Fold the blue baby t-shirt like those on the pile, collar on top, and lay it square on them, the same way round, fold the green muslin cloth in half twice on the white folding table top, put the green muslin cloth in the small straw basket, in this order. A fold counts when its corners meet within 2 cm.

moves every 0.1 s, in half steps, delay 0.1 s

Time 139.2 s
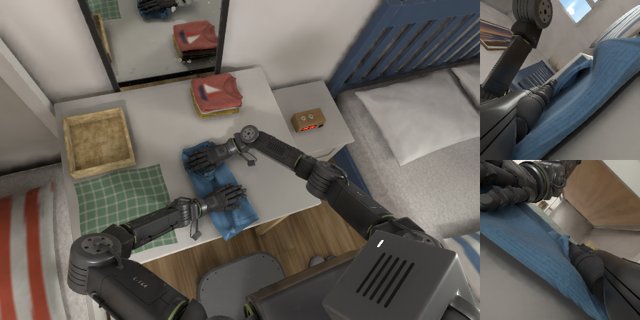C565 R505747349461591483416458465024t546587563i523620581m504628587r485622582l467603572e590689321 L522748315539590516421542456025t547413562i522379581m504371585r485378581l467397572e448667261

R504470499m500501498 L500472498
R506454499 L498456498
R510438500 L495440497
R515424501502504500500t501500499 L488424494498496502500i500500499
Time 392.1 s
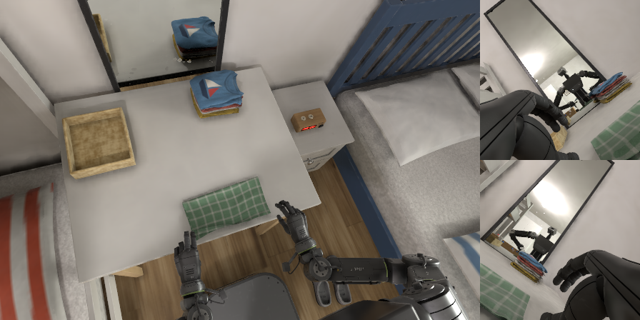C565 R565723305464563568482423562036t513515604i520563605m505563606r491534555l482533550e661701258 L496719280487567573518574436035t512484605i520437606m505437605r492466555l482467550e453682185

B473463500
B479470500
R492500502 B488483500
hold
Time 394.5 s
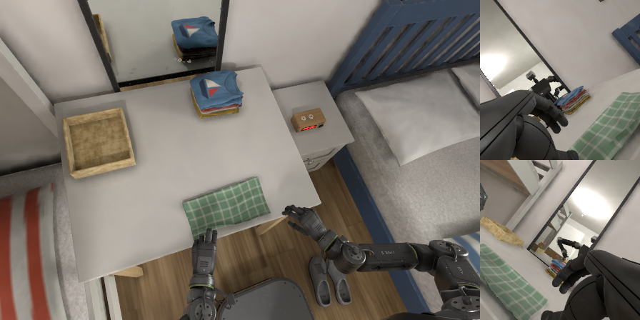C565 R567716299450578538451438562030t513517604i520560605m505561606r492534555l482533550e677696269 L509715281509579560499561421030t512482605i520439606m505439605r492466556l482468550e464665180

R444484498487464489500 L479492525484528502500
R442486499489464486500 L479494525484530502500
R442488497489464486500 L481494527484530504500
R440490497491464486500 L484494528486532503500
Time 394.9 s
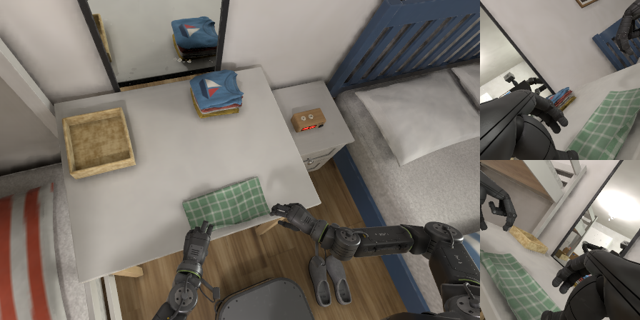C565 R557714299450584522435447554030t513517604i520560605m505561606r492534555l482533550e670690281 L505715286518585550485553416030t512482605i520439606m505439605r492466556l482468550e463661183

R438492498491464486500 L484492530486532503500
R436494498493464485500 L482494531487532505500
R436496496495466485500 L481494533485532507500
R436498496496466484500 L481496533486532509500
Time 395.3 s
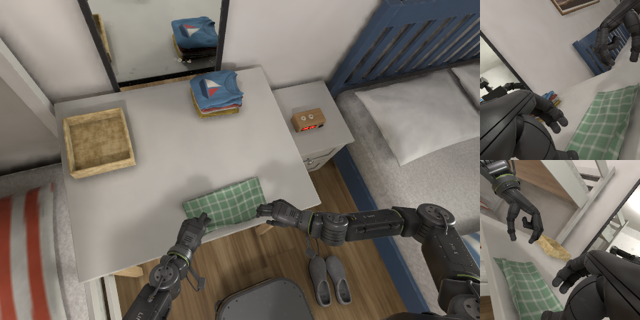C565 R547713298454588508421455542030t513517604i520560605m505561606r492534555l482533550e661683292 L503714290525589539468546417030t512482605i520439606m505439605r492466556l482468550e460653193

R438498496498466484500 L481498533484532512500
R439500495498468484500 L483502533485534514500
R441502493500468484500e416428546 L485504532485534514500
R441504493500470484500e411422541 L487504532485534514500e518478578
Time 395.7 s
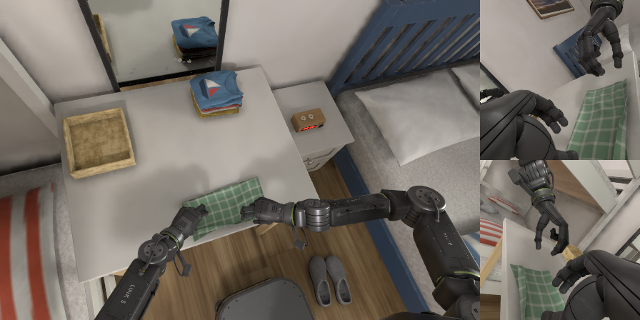C565 R536713297462592498410464525030t513517604i520560605m505561606r492534555l482533550e648674301 L499714296527593527451537421030t512482605i520439606m505439605r492466556l482468550e461642206

R441506493500470484500 L489506531487534513500e521490573
R443508492500472484500 L489508531487534513500e522504569
R443508492500472484500 L491510531487534513500e524514568
R443510492502472483500 L493514530487534513500e526522570
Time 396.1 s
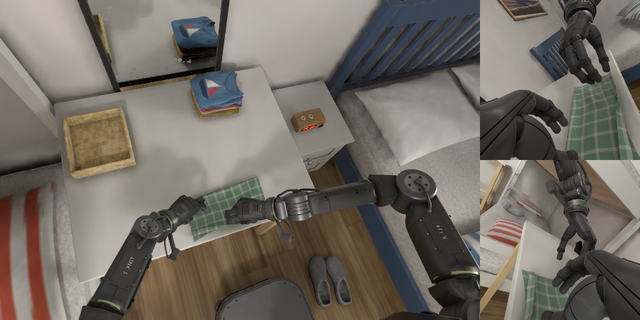C565 R526715295472596492404473509030t513517604i520560605m505561606r492534555l482533550e633661306 L497716301524596514433526430030t512482605i520439606m505439605r492466556l482468550e464639219

R439512495502470483500 L493516530489534515500
R438514496504470483500 L493520530489534515500
R437516492504468483500 L492522528491532514500
R436520490504468481500 L496524528491530514500
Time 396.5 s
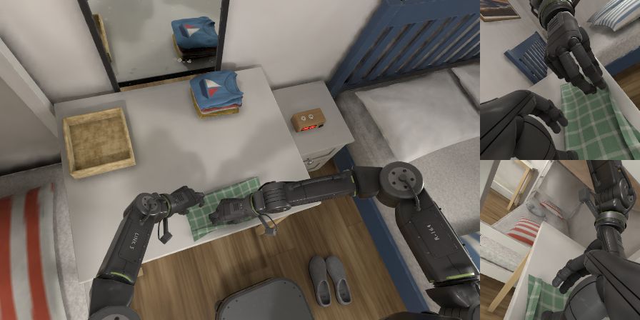C565 R516717295484598490402483492030t513517604i520560605m505561606r492534555l482533550e615652306 L494719306518598502419516444030t512482605i520439606m505439605r492466556l482468550e468642230

R438524487504468481500 L497526523493528514500
R444532490504470483500e409560441 L498536519494524512500
R455538490505474487500e416558439 L501542512496520509500
R468540493504482489500e431550442 L504542509497514507500
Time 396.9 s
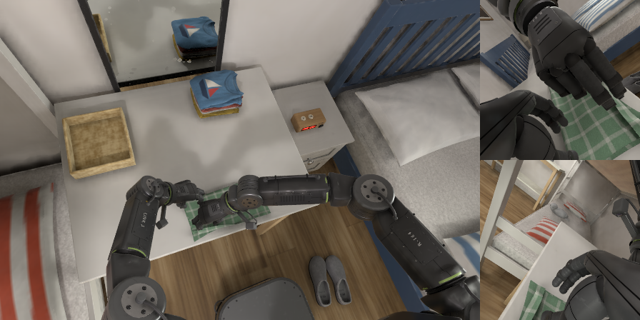C565 R505722293497599490404494473030t513517604i520560605m505561606r492534555l482533550e600660298 L493724310511599495410507458030t512482605i520439606m505439605r492466556l482468550e475646241

R478534495505488493500 L505534505499508506500
R491520496503492495500 L505520503
R497508497 L504508499500502502500
hold
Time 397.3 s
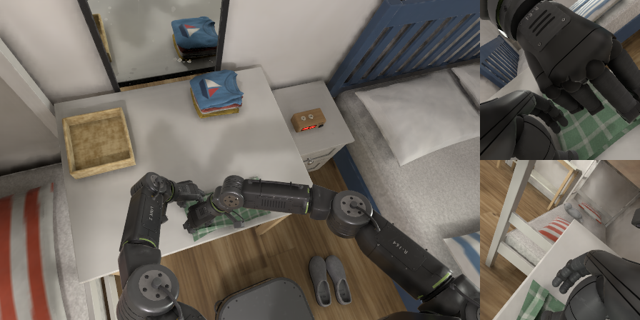C565 R501728292503600491407500464030t513517604i520560605m505561606r492534555l482533550e590666290 L493730311507599493407504464030t512482605i520439606m505439605r492466556l482468550e479651245

hold
hold
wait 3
R505498497 L504498499
hold
